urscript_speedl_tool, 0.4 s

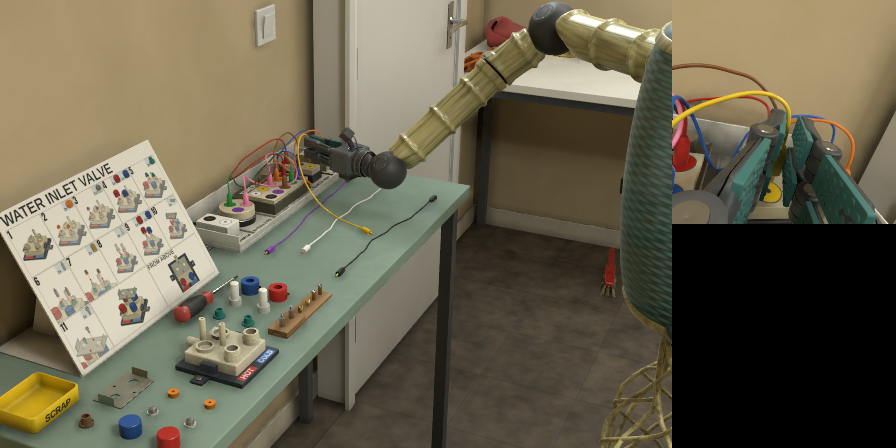R -57 810 2255, -75 0 66, 66 -1 75, 10. Base. Camera 906, 0 41 91, 100 0 0

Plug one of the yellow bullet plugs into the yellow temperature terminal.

speedl(in_tool([-0.035, 0.000, -0.002, 0.00, -0.02, 0.01]), a=5)
rq_move(255)
set_base([0.000, 0.000, 0.000])
